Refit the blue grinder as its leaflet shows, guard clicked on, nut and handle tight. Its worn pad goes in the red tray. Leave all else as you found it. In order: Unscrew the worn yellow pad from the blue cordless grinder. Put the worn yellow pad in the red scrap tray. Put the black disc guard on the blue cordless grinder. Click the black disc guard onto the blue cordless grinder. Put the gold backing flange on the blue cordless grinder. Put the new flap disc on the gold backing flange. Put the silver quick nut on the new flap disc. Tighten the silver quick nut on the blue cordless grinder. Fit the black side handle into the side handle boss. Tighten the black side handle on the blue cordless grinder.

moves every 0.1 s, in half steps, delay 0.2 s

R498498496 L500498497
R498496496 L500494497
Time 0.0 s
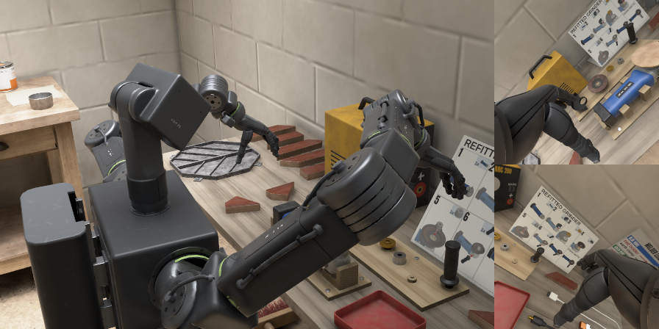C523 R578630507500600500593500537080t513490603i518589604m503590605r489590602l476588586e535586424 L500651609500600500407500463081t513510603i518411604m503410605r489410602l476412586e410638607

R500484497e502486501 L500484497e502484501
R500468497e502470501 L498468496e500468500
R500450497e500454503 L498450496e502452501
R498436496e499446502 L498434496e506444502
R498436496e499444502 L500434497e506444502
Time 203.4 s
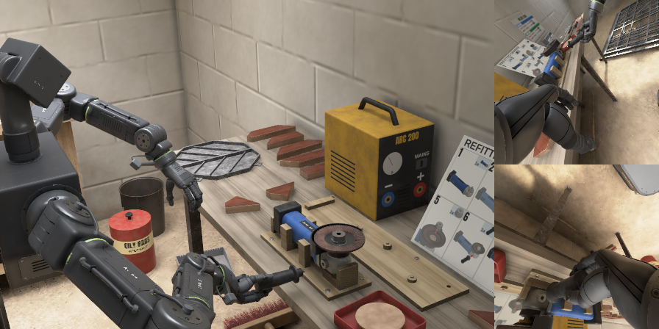C523 R503698541589500546484594530022t513521605i520555605m505556605r492536547l482535542e466654446 L447694629500600500416500554062t513498604i517424605m503423605r490423602l477424591e362628667

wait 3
R510500502501498498500
R521500508501496498500
R535502513502494497500
R540502516501494496500
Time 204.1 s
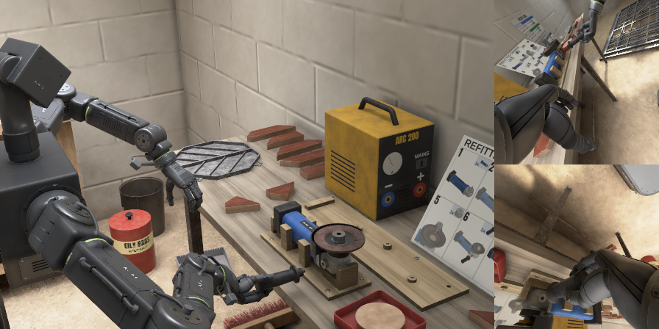C523 R504698542588500547484594531022t513521605i520555605m505556605r492536547l482535542e466654446 L447694629500600500416500554062t513498604i517424605m503423605r490423602l477424591e362628667

R540500516
R534498514
R525498513
R519498511
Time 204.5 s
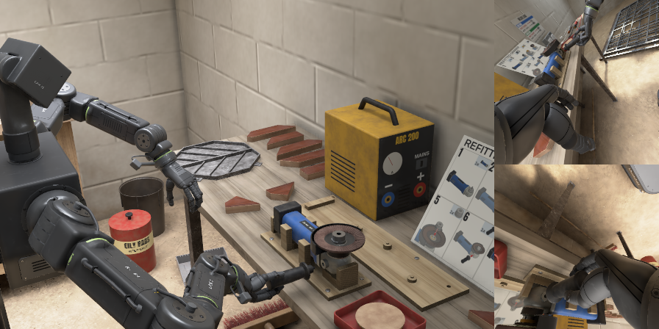C523 R511698544587498549485594530022t513521605i520555605m505556605r492536547l482535542e468655448 L447694629500600500416500554062t513498604i517424605m503423605r490423602l477424591e362628667

hold
hold
hold
hold
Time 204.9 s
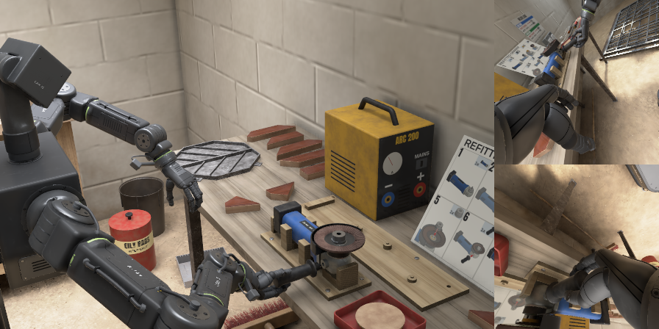C523 R513698546587498549485594530022t513521605i520555605m505556605r492536547l482535542e469655449 L447694629500600500416500554062t513498604i517424605m503423605r490423602l477424591e362628667

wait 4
R501498498
R503498500
R504498501
R503498502
R505498503
R506498502
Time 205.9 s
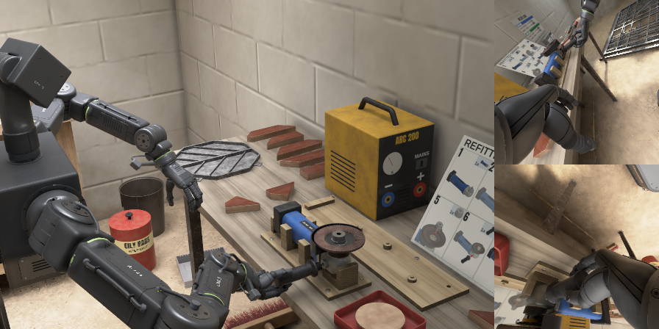C523 R514698546587498549485594530022t513521605i520555605m505556605r492536547l482535542e469655450 L447694629500600500416500554062t513498604i517424605m503423605r490423602l477424591e362628667

R508498503
Rm500489495
hold
hold
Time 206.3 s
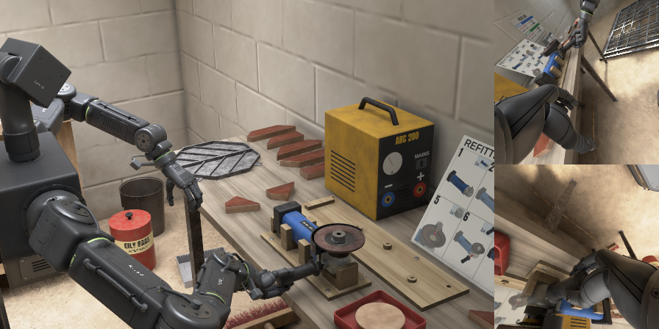C523 R515698547587498549485594530022t513521605i520555605m505556605r492536547l482535542e470655450 L447694629500600500416500554062t513498604i517424605m503423605r490423602l477424591e362628667

hold
R500498500508504506500
R498498499518506513500
R498500499536506523500
R498500499554504531500
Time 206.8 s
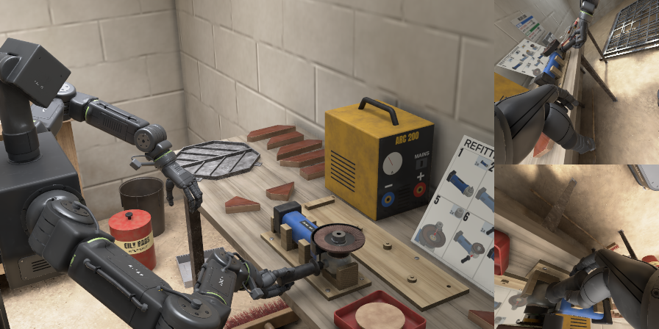C523 R515698547588499548484593532022t512521605i520555605m506556605r492536547l482535542e470655450 L447694629500600500416500554062t513498604i517424605m503423605r490423602l477424591e362628667

R498500499570502537500t503519495
R500498500581500542500
R499498502587498544500
R499498502587496547500
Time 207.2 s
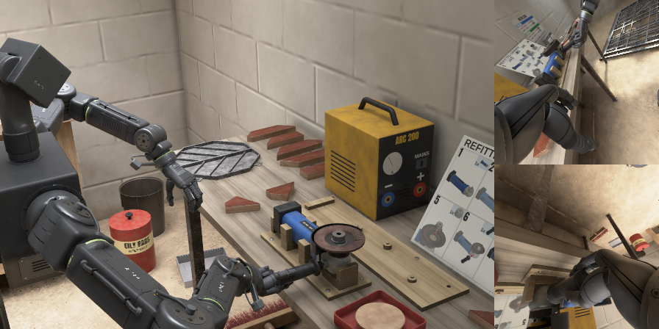C523 R515698547589499546471576558022t512521605i521555605m506556605r492536547l482535542e465657446 L447694629500600500416500554062t513498604i517424605m503423605r490423602l477424591e362628667

R497500500585496545500
R500502497584498544500
R501504496593500548500m499492497
R503504492609502557500
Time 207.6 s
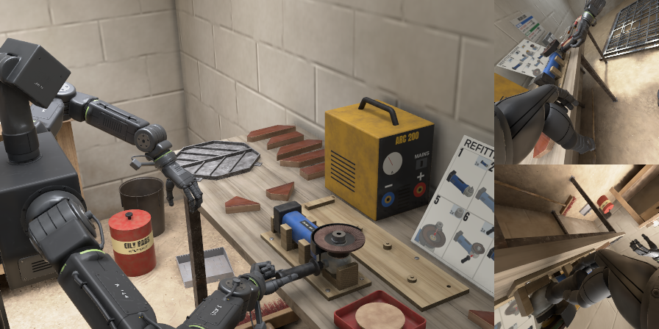C523 R515698548588500547455531584022t515520605i521554605m506554604r492536547l482535542e453674444 L447693628500600500416500554062t513498604i517424605m503423605r490423602l477424591e362628667

R501504491625504566500
R503504492634504570500
R502502494639504571500
R501502496640504572500
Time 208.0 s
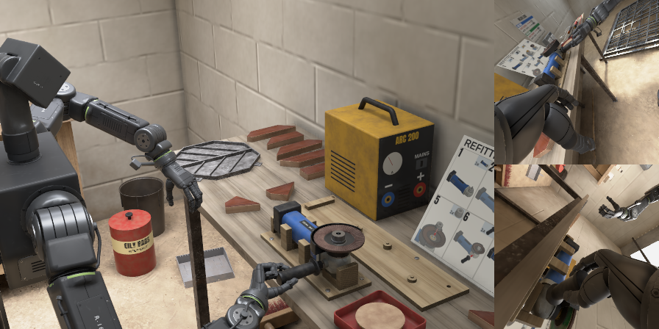C523 R515698548588501548456465582021t512521605i520554605m505556605r492536547l482535542e432700459 L447694629500600500416500554062t513498604i517424605m503423605r490423602l477424591e362628667

R501502496640504572500m500489495
R500502497640504572500
R500502497640504572500
R500502497640502572500e433512634
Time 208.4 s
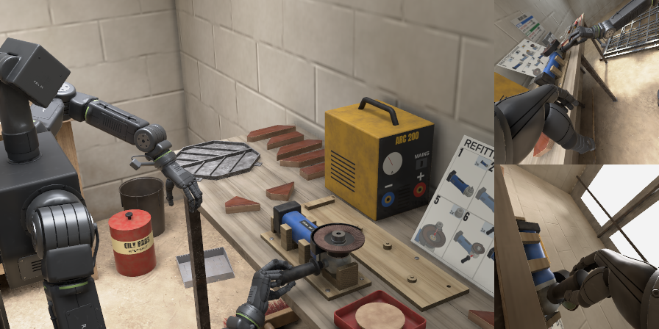C523 R515698547588501547484406531021t512522605i521555605m505557605r492536547l482535542e418711482 L447694629500600500416500554062t513498604i517424605m503423605r490423602l477424591e362628667

R500502497640502572500e445502606
R500500497640502572500e456496584
R500502497639502573500e463494570
R500502497639500573500e470494560
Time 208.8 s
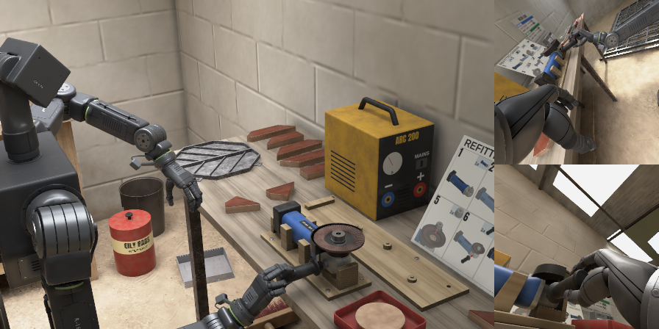C523 R515698547588499547523413457022t513521605i521555605m506556605r492536547l482535542e408712500 L447694629500600500416500554062t513498604i517424605m503423605r490423602l477424591e362627667

R500500497639500573500e486496541
R498500499640500572500e511500515
R500500500639498573500t501519494m499490497e543504484
R499502502639498573500e572506457
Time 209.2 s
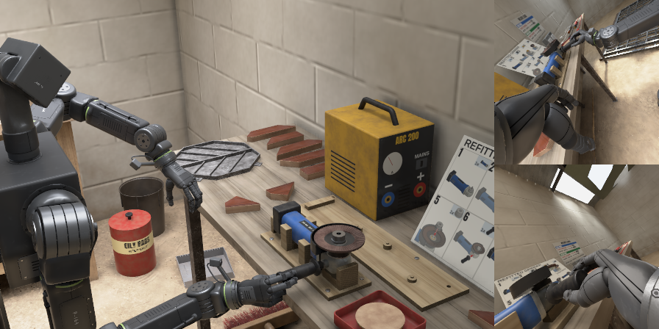C523 R516698547589499546545481413022t513521605i521554605m506556605r492536547l482535542e405712507 L447694629500600500416500554062t513498604i517424605m503423605r490423602l477424591e362628667

R498502503627496570500e580504449
R498502503609496560500
R498500503584496547500e533500491
R496500502559498534500
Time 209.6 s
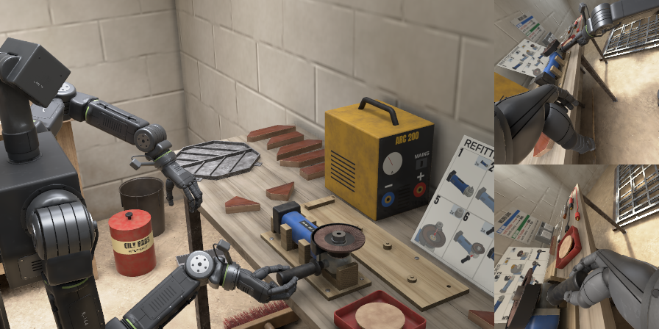C523 R516698547589498546537560430021t512521605i520554605m505555605r492536547l482535542e415712501 L447694629500600500416500554062t513498604i517424605m503423605r490423602l477424591e362627667

R496500502537498521500
R497500500
hold
hold
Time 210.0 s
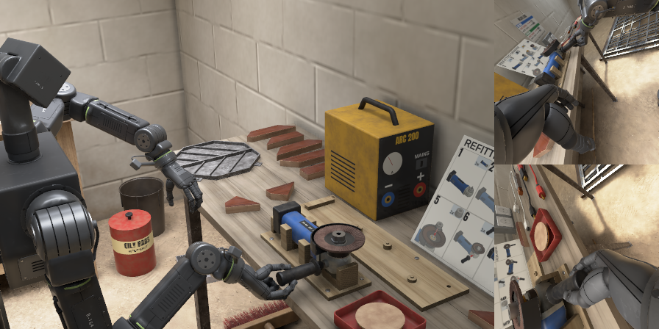C523 R515698547589500547524586454021t514521605i521555605m505555605r492536547l482535542e416712502 L447694629500600500416500554062t513498604i517424605m503423605r490423602l477424591e362628667

hold
hold
R498498499500500500500
hold
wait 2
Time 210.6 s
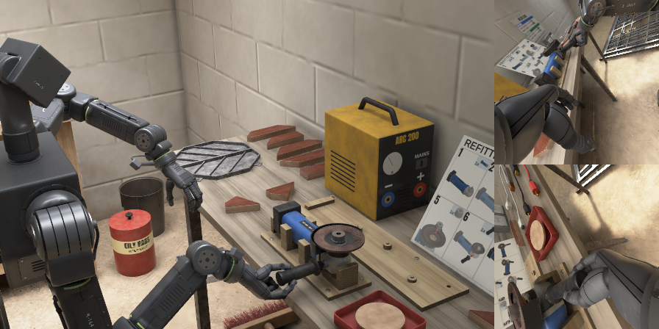C523 R515698547588500547523587457021t514521605i521555605m505555605r492536547l482535542e416712502 L447694629500600500416500554062t513498604i517424605m503423605r490423602l477424591e362628667

hold
R500500500t500511498i498495499m500495498
R500500500498502499500t500501500i500499500m500499500
R500500500495502497500t500499500i500501500m500501500
R500500500486500492500t500499500i500501500m500501500
R500500500470500484500t500498500i500502500m500502500
R500500497450500474500t500498500i500502500m500503500
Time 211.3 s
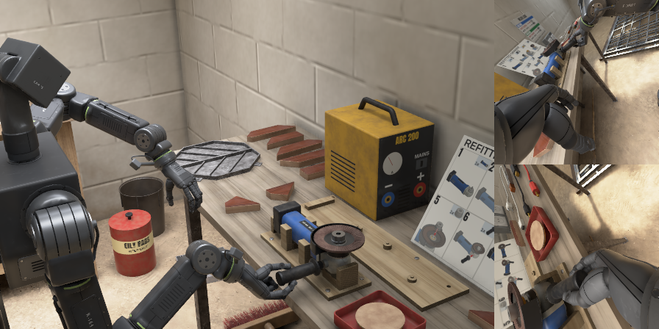C523 R515698547589500546524586454025t514519605i521557606m505557606r492536547l482535542e416712502 L447694629500600500416500554062t513498604i517424605m503423605r490423602l477424591e362628667

R500500497421500459500t499496500i500505500m500505500r500499502l500499501
R500500497399500446500t499498500i499504500r500498505l501498504
R498500499381500436500r500500504l500499503
R497498500373500433500r500500503l501499505e537494438
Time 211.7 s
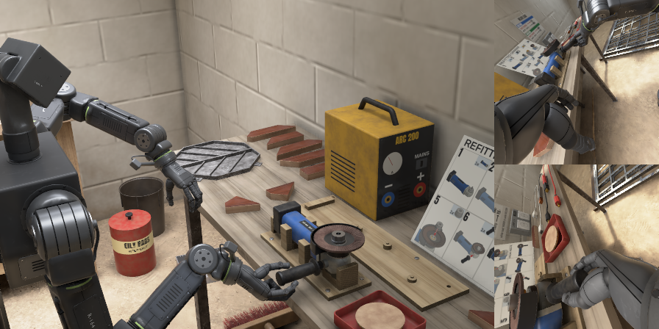C523 R516698547589501546538558427033t513516605i521561606m505562606r492534549l482534544e417712498 L447694629500600500416500554062t513498604i517424605m503423605r490423602l477424591e362628667

R497498500370500431500l500499503
R498500499370498431500r500500502l500499503
R498500499370498431500
R498500499370498431500r500500502e564472420
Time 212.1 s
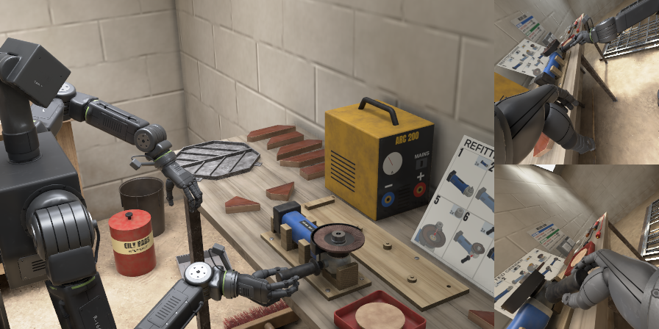C523 R515698547589500546545482413034t513516605i520562606m505562606r492535553l482533549e424711488 L447694629500600500416500554062t513498604i517424605m503423605r490423602l477424591e362628667

R498502499370500431500l501500501
R500502497370500431500
R501502496370500431500r500499501e565448414
R501500496369498432500
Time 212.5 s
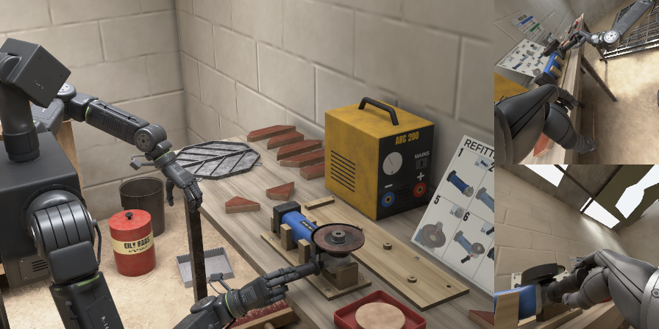C523 R515698548589500546525416452034t513516605i520562606m505562606r492535554l482532550e433707475 L447694629500600500416500554062t513498604i517424605m503423605r490423602l477424591e362628667

R501500496371498434500
R501500496371500434500
R501500496369500432500
R501498496370498431500e549410417
